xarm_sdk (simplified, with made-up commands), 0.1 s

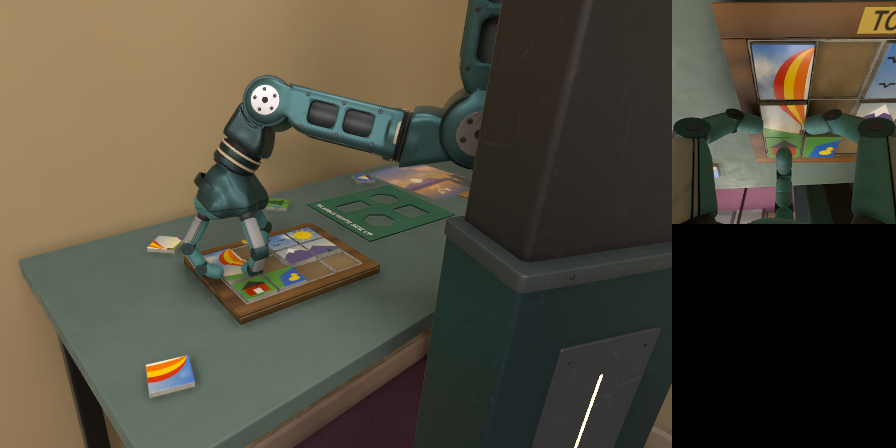R 186 271 23, -19 -7 -98, -20 -97 11, 41, tips 0 -34 139, 29 17 138, -17 10 132. Base. Camera -409 350 376, 85 -31 -42, -33 -94 4
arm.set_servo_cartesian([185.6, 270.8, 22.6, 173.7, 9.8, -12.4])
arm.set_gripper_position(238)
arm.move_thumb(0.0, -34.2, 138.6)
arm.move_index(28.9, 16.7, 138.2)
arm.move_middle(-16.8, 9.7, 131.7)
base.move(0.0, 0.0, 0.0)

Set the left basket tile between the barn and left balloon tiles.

arm.set_servo_cartesian([185.6, 270.9, 19.5, 173.7, 9.8, -12.4])
arm.set_gripper_position(154)
arm.move_thumb(0.0, -23.4, 133.3)
arm.move_index(16.9, 7.7, 131.2)
arm.move_middle(-16.2, 9.4, 131.1)
